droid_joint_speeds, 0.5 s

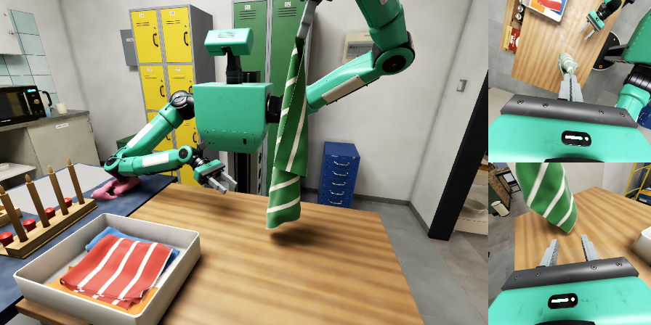R joints 46 32 -74 133 -156 42 33, 416 92 137, 35 87 -34, 93 -38 -1, 46. L joints 142 52 -92 88 133 -115 -26, 451 302 593, 5 -24 -97, -98 -20 0, 2. Torso joints 594. Base. Camera 1081 338 516, -89 -25 -38, -27 96 0

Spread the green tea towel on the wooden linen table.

[0.00, 0.00, 0.00, 0.00, 0.00, 0.00, 0.00, 0.58, 0.00, 0.00, 0.00, 0.00, 0.00, 0.00, 0.00, 1.00, 0.000, 0.000, 0.000, 0.000]
